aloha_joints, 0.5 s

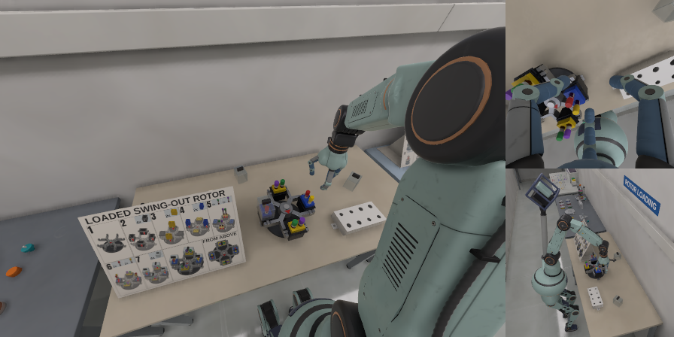R joints 26 11 109 6 52 118, 382 -184 185, 1 1 -100, -85 -53 -1, 67, tips 0 -42 147, 36 21 146, -36 20 147. Torso joints 255. Base. Camera 51 189 683, 66 -19 -73, -27 -96 0
[0.454, 0.187, 1.911, 0.103, 0.906, 2.064, 0.47, 0.000, -0.042, 0.147, 0.036, 0.021, 0.146, -0.036, 0.020, 0.147, 0.255, 0.000, 0.000, 0.000]

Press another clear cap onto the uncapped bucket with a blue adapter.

[0.653, 0.404, 1.629, 0.117, 0.986, 2.116, 0.48, 0.000, -0.042, 0.147, 0.036, 0.021, 0.146, -0.036, 0.020, 0.147, 0.255, 0.000, 0.000, 0.000]
